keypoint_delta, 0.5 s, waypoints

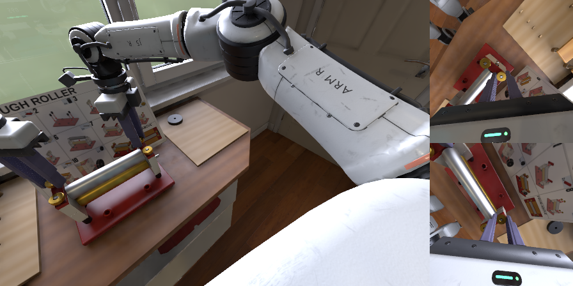R -234 347 363, 0 100 0, -6 0 100, 27. L -396 346 215, 0 100 0, -100 0 -3, 26. Head -30 45. Camera 1362, 0 71 71, 100 0 0

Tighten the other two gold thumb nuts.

R500500500508500486492500514 L500500500491500493510500507 E501500
